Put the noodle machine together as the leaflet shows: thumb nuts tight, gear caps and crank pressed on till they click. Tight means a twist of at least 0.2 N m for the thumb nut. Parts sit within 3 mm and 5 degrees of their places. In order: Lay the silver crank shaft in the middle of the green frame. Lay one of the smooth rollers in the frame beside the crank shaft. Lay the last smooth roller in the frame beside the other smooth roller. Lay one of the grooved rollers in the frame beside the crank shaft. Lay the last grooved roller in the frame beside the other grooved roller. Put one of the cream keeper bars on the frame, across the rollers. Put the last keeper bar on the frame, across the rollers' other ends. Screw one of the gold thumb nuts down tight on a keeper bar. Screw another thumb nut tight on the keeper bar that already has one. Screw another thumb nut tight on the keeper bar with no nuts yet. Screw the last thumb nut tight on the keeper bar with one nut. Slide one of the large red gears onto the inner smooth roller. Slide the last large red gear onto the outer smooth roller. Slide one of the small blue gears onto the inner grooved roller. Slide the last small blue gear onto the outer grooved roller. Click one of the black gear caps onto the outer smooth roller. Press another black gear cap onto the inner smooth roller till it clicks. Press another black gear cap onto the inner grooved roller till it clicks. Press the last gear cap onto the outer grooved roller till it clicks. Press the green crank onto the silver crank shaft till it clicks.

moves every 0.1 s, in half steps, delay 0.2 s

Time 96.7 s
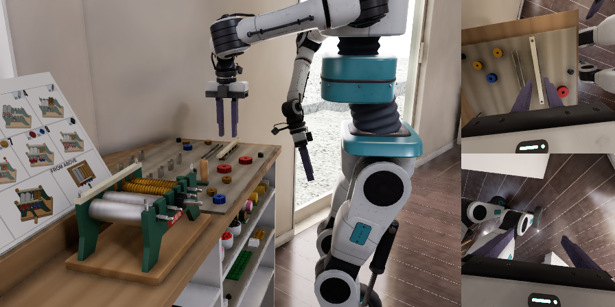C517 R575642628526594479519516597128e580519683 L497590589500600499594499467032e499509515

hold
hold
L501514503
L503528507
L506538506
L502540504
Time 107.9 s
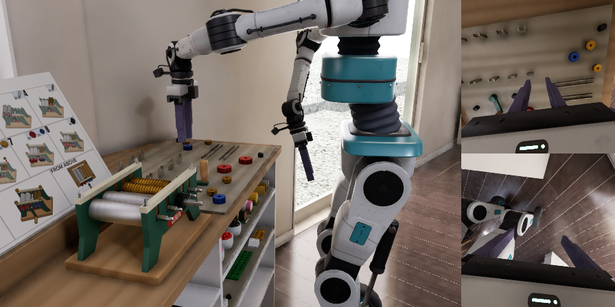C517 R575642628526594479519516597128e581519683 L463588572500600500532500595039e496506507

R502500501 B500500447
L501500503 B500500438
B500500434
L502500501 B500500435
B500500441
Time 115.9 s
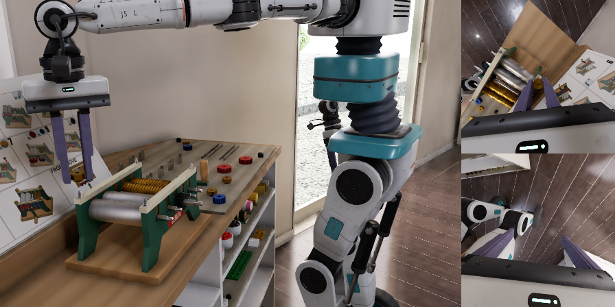C517 R605642631516594471553516583128e630519680 L429566428500600500410500455025e500493454

hold
hold
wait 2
L501510503
L501520503502500501500
L501522503
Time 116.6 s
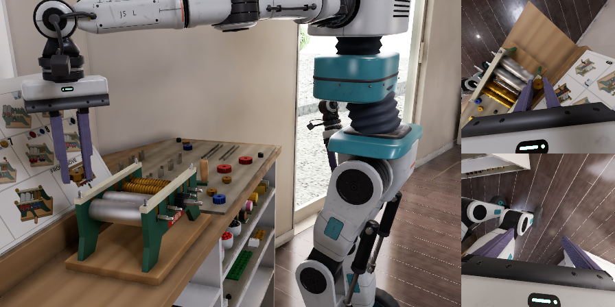C517 R605642631516594471553516583128e630519680 L429566428500600500411500455025e499493454

L500518500
L500516500
L500514500
L500512500
L500508500
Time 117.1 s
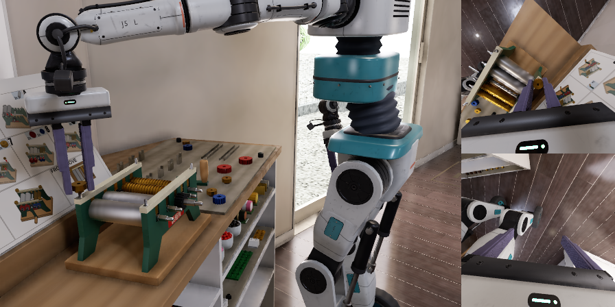C517 R605642631516594471553516583128e630519680 L429571428500600500411500455025e499494454

hold
hold
L499500502500542500500
L499500502500586500500
L499500502500600500500
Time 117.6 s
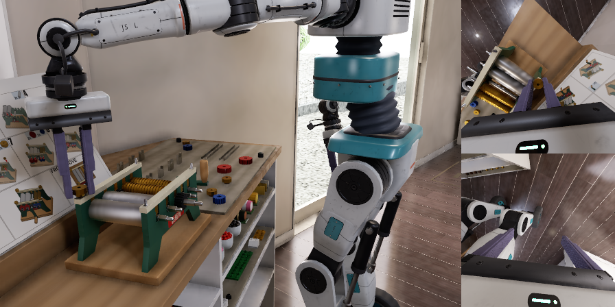C517 R605642631516594471553516583128e630519680 L429572428500600500409500459025e499495454

L499500502500598500500
L499500502500600500500
L499500502500600500500
L499500502500600500500
L499500502500600500500
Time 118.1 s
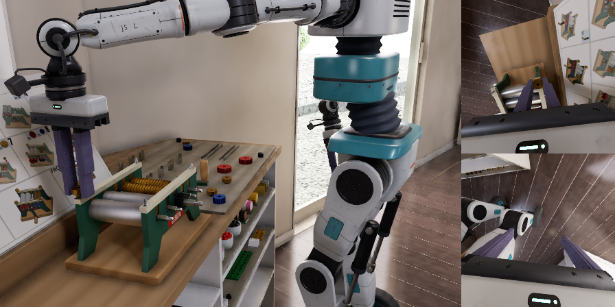C517 R605642631516594471553516583128e630519680 L429572428500600500413500550025e498495455

L499500502500600500500
L499500502500600500500
L499500502500600500500
L499500502502600501500
L499500502502600501500
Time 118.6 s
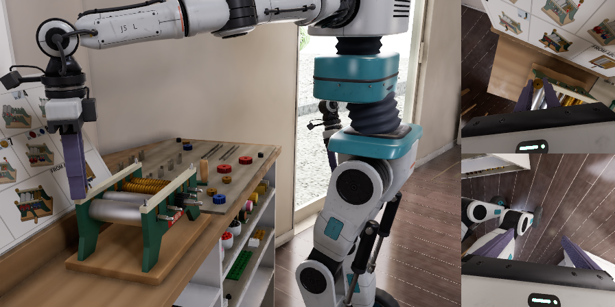C517 R605642631516594471553516583128e630519680 L429573428500600500490500600025e498496455

L499500502499600502500
L499500502499600502500
L499500502502600501500
L499500502500600500500
L499500502500600500500e498494499
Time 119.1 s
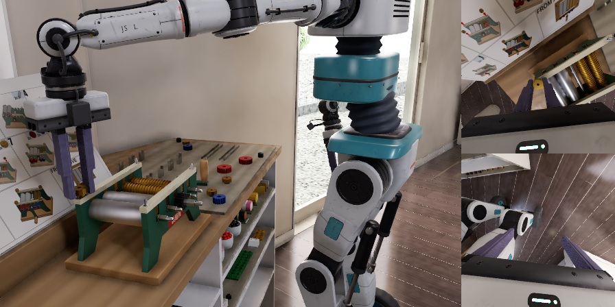C517 R605642631516594471553516583128e630519680 L429573428500600500576500565025e499496455

L499500502502600501500
L499500502502600501500
L499500502500600500500
L499500502500600500500
L499500502502600501500
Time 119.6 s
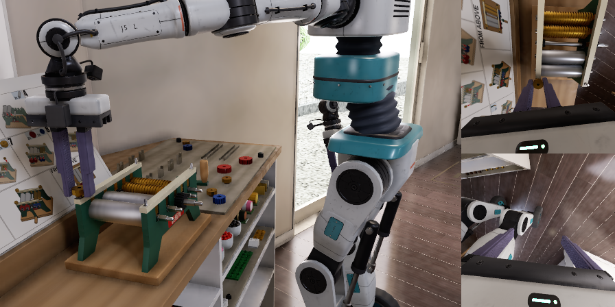C517 R605642631516594471553516583128e630519680 L429573428500600500594500466025e498495455

L499500502502594501510
L499500502500562500508
L499500502500520500500
L500500500500464500500
L501500498502418501500
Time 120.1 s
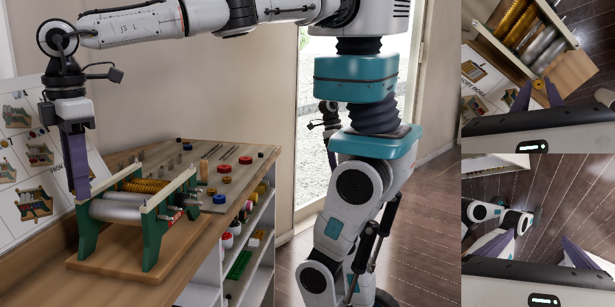C517 R605642631516594471553516583128e630519680 L428573429500600500554500416035e498496455

L501500498500400500500
L501500498500396500500
L500500500500396500500
L501500498500396500500
L500500500500396500500
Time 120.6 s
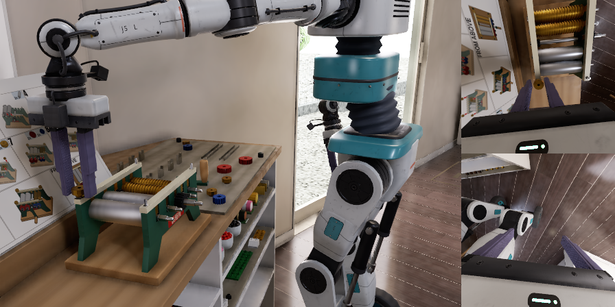C517 R605642631516594471553516583128e630519680 L429573429500600500599500490033e499496455

L500500500501396498500
L500500500501398498500e493494503
L500500500500398500500
L500498500500396500500
L501500498500396500500
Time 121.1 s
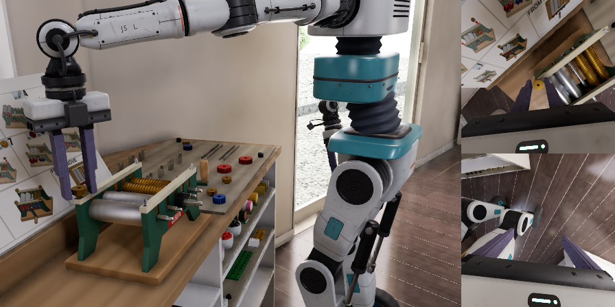C517 R605642631516594471553516583128e630519680 L428573429500600500571500571033e498495455

L500502500501398498500
L500500500501398498500
L502500501500396500500
L502500501500396500500
L500500500500396500500
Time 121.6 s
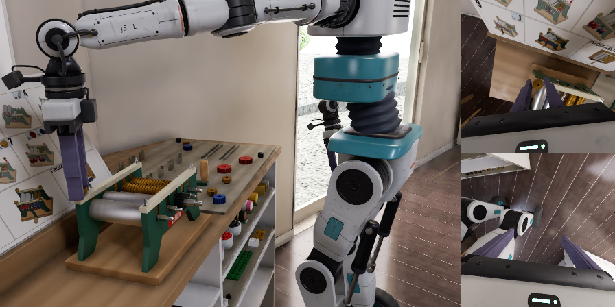C517 R605642631516594471553516583128e630519680 L429573429500600500479500598033e498495455

L500500500500398500500
L500500500500398500500
L500500500500396500500
L500500500501396498500
L500500500500398500500
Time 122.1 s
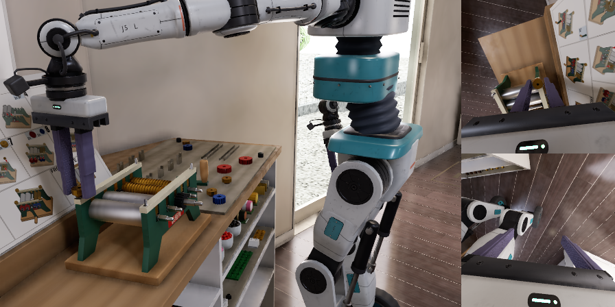C517 R605642631516594471553516583128e630519680 L429573428500600500407500536033e499495455

L499500502500398500500
L500500500502396501500
L500500500500396500500
L500500500500396500500
L500500500500398500500
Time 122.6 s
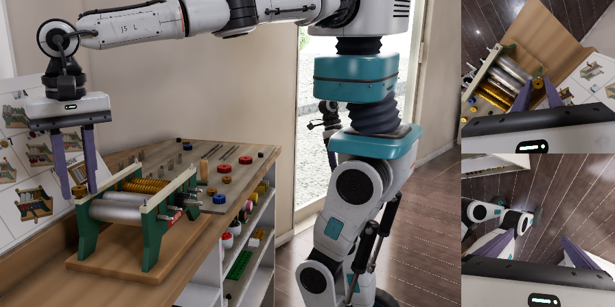C517 R605642631516594471553516583128e630519680 L429573429500600500419500442033e498496455

L501500498500404500481e499492497
L500500500500436500500
L499500502500472500500
L500500500
hold
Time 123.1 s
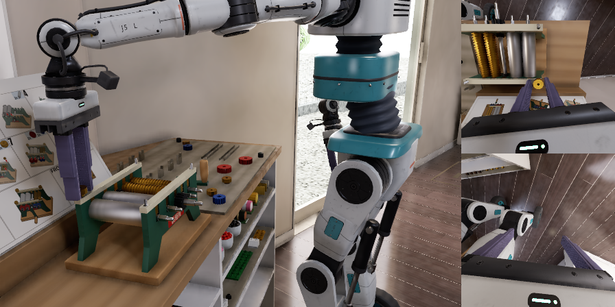C517 R605642631516594471553516583128e630519680 L429573429500600500483500401032e498495455

hold
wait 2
L499500502500544500500
L499500502500588500500
L499500502500602500500
L499500502500602500500
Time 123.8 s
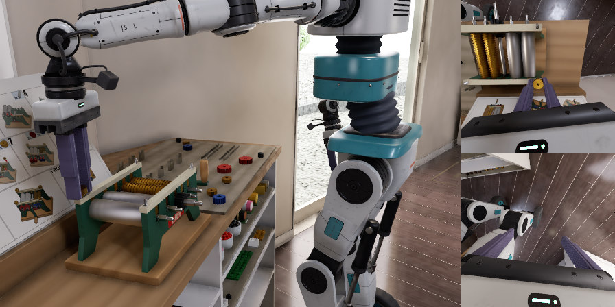C517 R605642631516594471553516583128e630519680 L429573428500600500471500404025e498495455

L499500502500604500500
L500500500500604500500
L499500502500604500500
L499500502500604500500
L499500502502602501500
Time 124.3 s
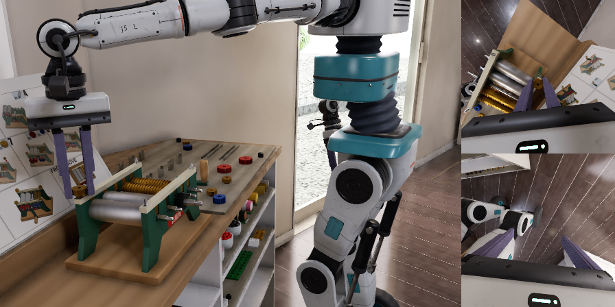C517 R605642631516594471553516583128e630519680 L429573428500600500404500471025e498495455

L499500502502602501500
L499500502500604500500
L499500502500604500500
L499500502502604501500
L499500502502604501500
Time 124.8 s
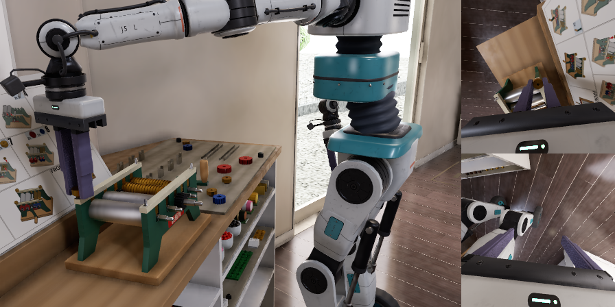C517 R605642631516594471553516583128e630519680 L429573428500600500430500571025e498496455

L499500502500602500500
L499500502502602501500
L499500502502604501500e502494497
L499500502500604500500
L499500502500604500500
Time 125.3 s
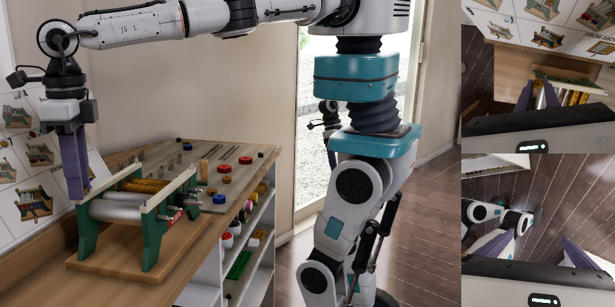C517 R605642631516594471553516583128e630519680 L429573428500600500511500599025e498496455

L499500502502604501500
L499500502502602501500
L499500502500602500500
L499500502500604500500
L499500502502604501500
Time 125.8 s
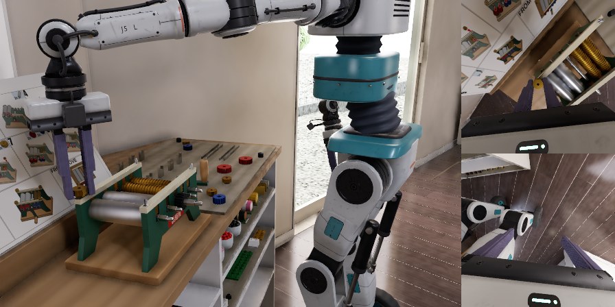C517 R605642631516594471553516583128e630519680 L429573428500600500589500545025e498496455

L499500502502604501500
L499500502500604500500
L499500502500604500500
L499500502502596501510
L501498503502562501508
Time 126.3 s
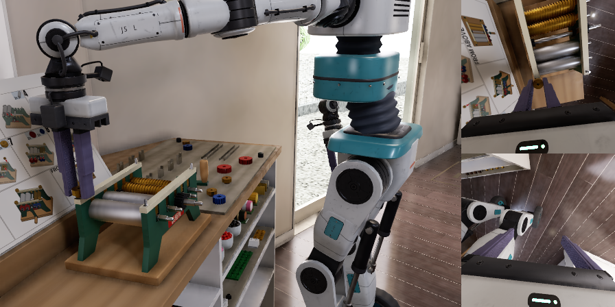C517 R605642631516594471553516583128e630519680 L429573428500600500581500442025e498496455

L501498503500520500500
L501500498500464500500
L499500497500418500500e501494498
L499500497500400500500
L500500500500396500500
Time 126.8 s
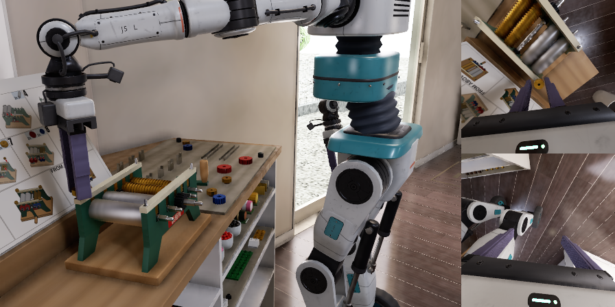C517 R605642631516594471553516583128e630519680 L429573429500600500570500429035e498495455

L503502499500396500500
L501500498500396500500
L500498500500396500500
L499500502501398498500
L500500500501398498500
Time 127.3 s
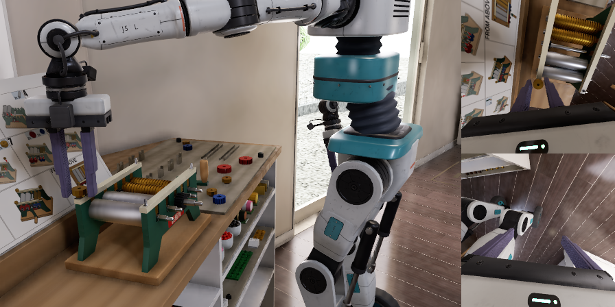C517 R605642631516594471553516583128e630519680 L429573428500600500599500510033e499495455

L500500500500396500500
L501500498500396500500
L502500501500396500500
L502500501500398500500
L500500500500398500500
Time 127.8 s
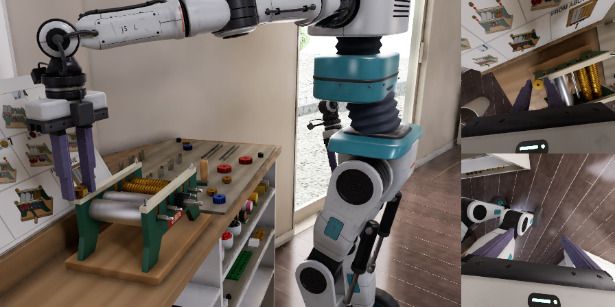C517 R605642631516594471553516583128e630519680 L429573428500600500546500589033e498496455

L500500500501396498500e495494504
L500500500501396498500
L500500500500396500500
L500502500500398500500
L500500500500398500500
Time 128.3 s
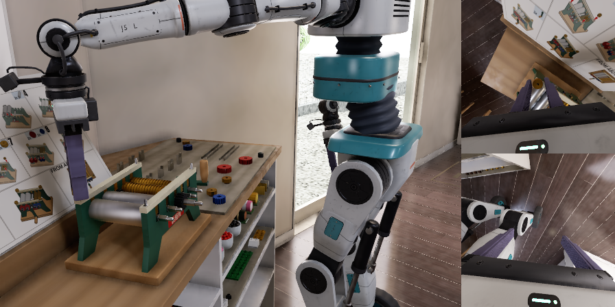C517 R605642631516594471553516583128e630519680 L429573429500600500451500587033e498495455

L500500500500396500500
L500500500500396500500
L500498500500398500500
L500500500500398500500
L500500500500396500500
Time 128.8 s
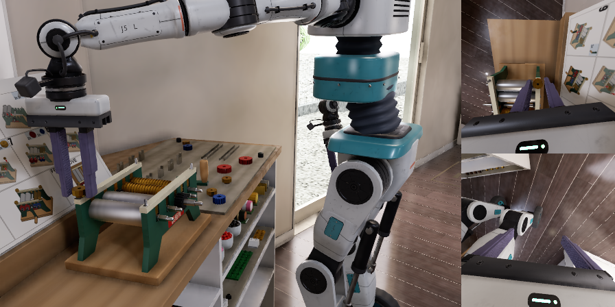C517 R605642631516594471553516583128e630519680 L429573429500600500400500507033e498495455

L500500500502396501500
L500500500500396500500
L500500500500398500500
L499500502500404500481
L500500500500436500500
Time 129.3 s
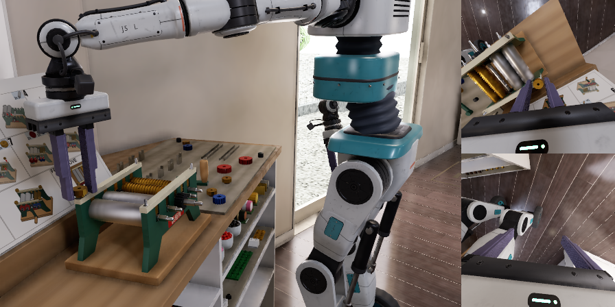C517 R605642631516594471553516583128e630519680 L429573428500600500448500415033e498495455

L500500500500472500500
hold
hold
hold
hold
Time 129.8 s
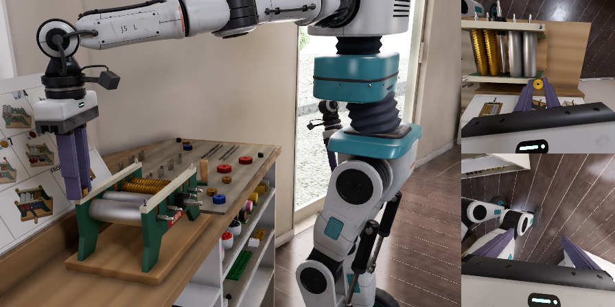C517 R605642631516594471553516583128e630519680 L429573428500600500485500401025e498495455

L502500501500544500500
L502500501500588500500
L502500501500604500500
L502500501500606500500
L500500500500606500500
L500500500500604500500
